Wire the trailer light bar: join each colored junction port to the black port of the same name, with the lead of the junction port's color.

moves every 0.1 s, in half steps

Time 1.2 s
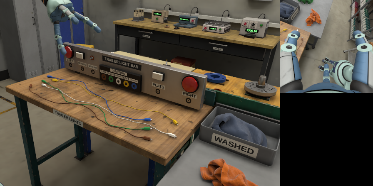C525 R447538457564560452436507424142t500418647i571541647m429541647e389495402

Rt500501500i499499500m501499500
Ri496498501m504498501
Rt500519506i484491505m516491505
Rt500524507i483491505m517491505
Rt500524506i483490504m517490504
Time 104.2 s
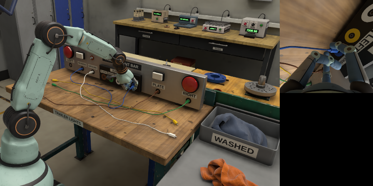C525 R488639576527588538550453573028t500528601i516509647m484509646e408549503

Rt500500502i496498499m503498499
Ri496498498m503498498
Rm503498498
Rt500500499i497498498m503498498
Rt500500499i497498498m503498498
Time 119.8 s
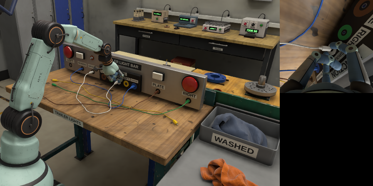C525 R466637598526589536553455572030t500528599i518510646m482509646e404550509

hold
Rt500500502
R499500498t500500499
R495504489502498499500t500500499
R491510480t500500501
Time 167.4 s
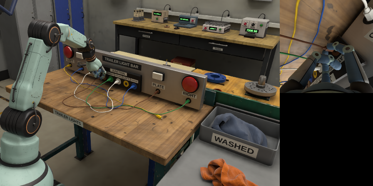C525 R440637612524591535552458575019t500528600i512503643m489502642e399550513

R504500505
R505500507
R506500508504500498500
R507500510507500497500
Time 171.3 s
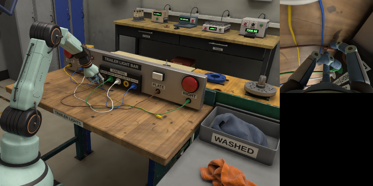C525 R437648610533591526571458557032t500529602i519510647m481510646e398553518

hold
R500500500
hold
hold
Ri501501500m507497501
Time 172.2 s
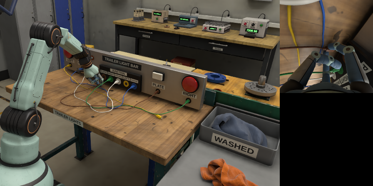C525 R437648610533591526571458557022t500529602i511506643m486507645e398553518

Ri486494491m515493491
Ri485496491
Rt500499499m511498494
Rt500499498m511499495
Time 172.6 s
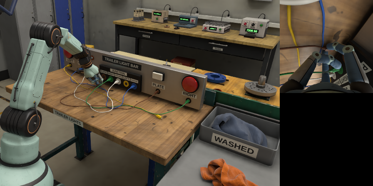C525 R437648610533591526571458557019t500529602i511503642m488502643e398553518

Rm512500495
hold
hold
R500486500
R500468500
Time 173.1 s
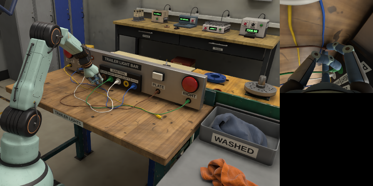C525 R437647610533591526571458557019t500528600i511503642m488503643e398553518

R499446498501498502500
R500434489501492502500
R499434468499478503500
R499442452497466503500
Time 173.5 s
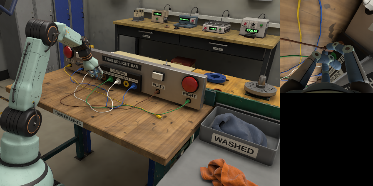C525 R437636608531591528568458560019t500528600i511503642m488503643e396548510

R510458469496466502500
R521476497496472502500
R522492516496484502500
R518498521498494501500
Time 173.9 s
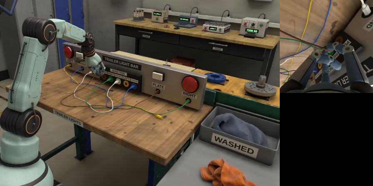C525 R440628605523592532553461575019t500528600i511503642m488503643e397547507

R510498513
R504500505
hold
hold
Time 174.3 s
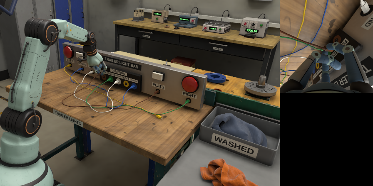C525 R441628606522592532553461576019t500528600i511503642m488503643e398548508

hold
hold
R497512508500502500500
R494526516502504499500
R492536521502506499500
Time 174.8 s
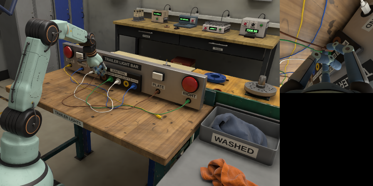C525 R441631608523592532554461575019t500528600i511503642m488503643e398549510

R490538522502506499500
R492528517
R496518511500504500500
R501508506
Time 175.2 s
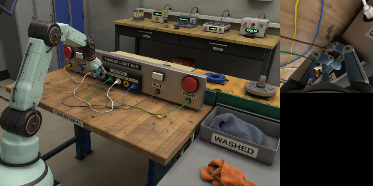C525 R439637612524592532556460572019t500528600i511503642m488503643e399551514

R502504505
R502502505
R504500505
R505500507
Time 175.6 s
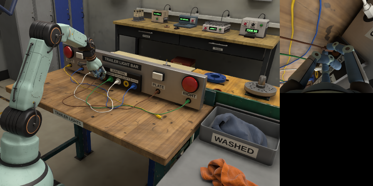C525 R440637613524592531557460572019t500528600i511503642m488503643e399552516

R505500507502500499500
R506500508505500498500
R506498508507500495500
R507498510507500495500
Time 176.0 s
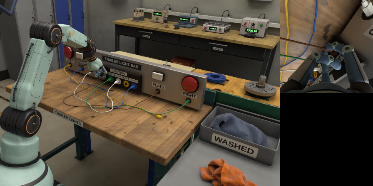C525 R441637614526591533556458571019t500528600i511501642m487502643e399552516

R507500510507500495500
hold
hold
hold
hold
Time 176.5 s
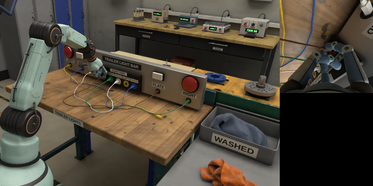C525 R442637615528589536555454570019t500528600i511499641m487500643e399552516

Rt500500499i507504499m493504499
hold
hold
Rt500500501i509507502m492506501
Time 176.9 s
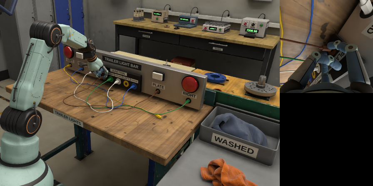C525 R442637616528589536555454570027t500528599i517502640m481503642e399552516

Ri505507505m497506503
Rt500500502i500506504m500506504
Rt500500502i497503503m504503503
Ri498502503m503502502
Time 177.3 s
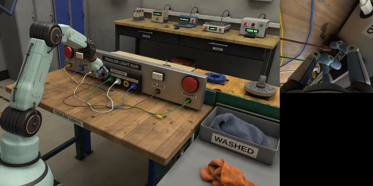C525 R442637616528589536555454570031t500528602i519509644m480510645e399552516

Ri499501502
hold
hold
R493504490500496500500
R487506480502494499500
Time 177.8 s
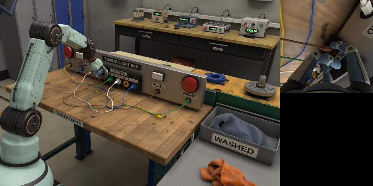C525 R441638615528589537554454570031t500528602i518510646m481510646e399551515

R484508474502494499500t500500499
R484508479501492497500
R490506487
hold
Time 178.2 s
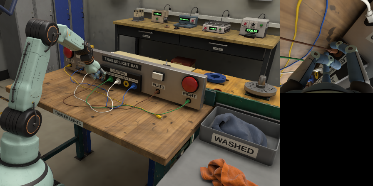C525 R438639611527588539550452572031t500528601i518510646m481510646e397549511

Rt500500501
hold
Ri498499500m502499500
Rt500500499i496498498m504498498
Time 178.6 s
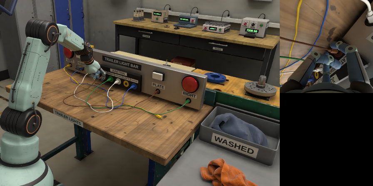C525 R438639611527588539550453572031t500528602i518510646m481510646e397549511

hold
Ri496498498m504498498
Rt500500501i496498498m503498498
Rm503498498
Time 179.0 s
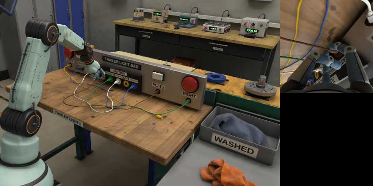C525 R438639611527588539550453572023t500528602i513507644m486508644e397549511

Ri497498498m503498498
Ri497498498m503498498
Rt500500499i497498498m503498498
Ri497498498m503498498
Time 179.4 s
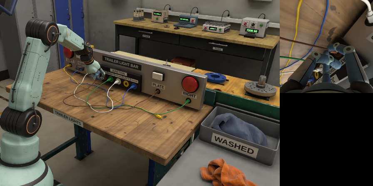C525 R438639611527588539550453572018t500528602i510506642m490506641e397549511

Ri497498498m503499498
Rt500499501i497498498m503499498
Ri497498498m503499498
Ri497498498m503498498
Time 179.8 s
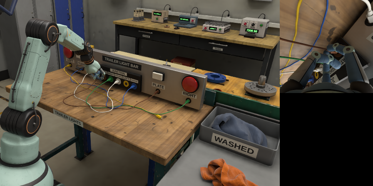C525 R438639611527588539550453572016t500527602i509505641m491505640e397549511

R503498501i497498498
R504498505t500500499m503498498
R508498508i497499498
R510498513i496499498m504499498
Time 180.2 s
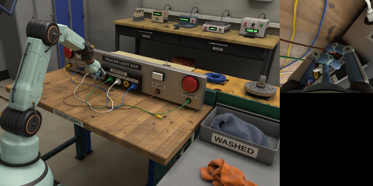C525 R439639612527588539550453572014t500527602i508501639m491502639e398549512

R511500515t500500499m504500498
R512502517t500500498i497501499m504501498
R513500520m504501499
R514500522t500499500i498505501m504503499
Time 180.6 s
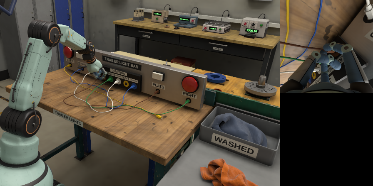C525 R441639614527588538550453573016t500527600i508494636m492494636e399551514

R516502521t500499500m502504501
R515502520i498508502m501505501
R514500516t500500499i497509502m502506501
Ri498506502
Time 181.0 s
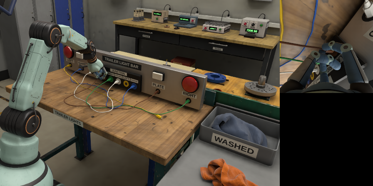C525 R442639615527588538550453573018t500526599i509491635m492491633e399552516

R510502513
hold
R508502509t500502502
R503502501
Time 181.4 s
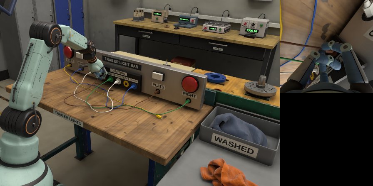C525 R442639616527588539550453572020t500527600i509490635m493490633e400552516

R497502493500500500500t500502503
R497502493
Rt500499499i497504501m502505501
Rt500499497i496502499
hold
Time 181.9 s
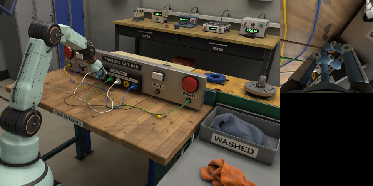C525 R441639614527588538550453572015t500528600i509495637m493496636e399551514

Ri509505504m491505505
Ri507504499m492505501
Rt500500501m493504500
Ri506504499m494504499
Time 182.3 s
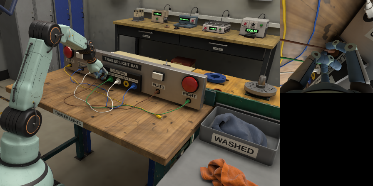C525 R442639614527588538550453572022t500528600i516498636m486500636e399551514

Rt500500502i509505501m491505502
Rt500501502i508509506m492508506
Ri500507505m499506505
Rt500500498i495505503m503504503
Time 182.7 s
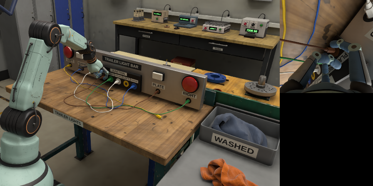C525 R442639614527588539550453572033t500528602i522507642m480507641e399551514

Ri495503503m503503503
Ri498503503m501502503
Ri500502503m500502503
Ri502502503m499502503
Rt500500501i501501502
R497496499
